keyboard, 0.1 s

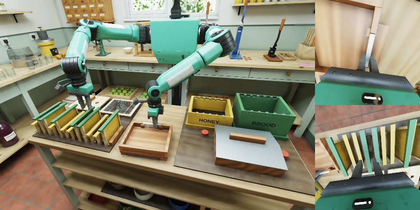R -370 404 661, 0 100 0, -96 0 28, 30. L -31 530 664, 0 100 0, 20 0 98, 11. Camera 587, -2 52 85, 100 4 0

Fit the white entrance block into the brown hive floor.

L> z13
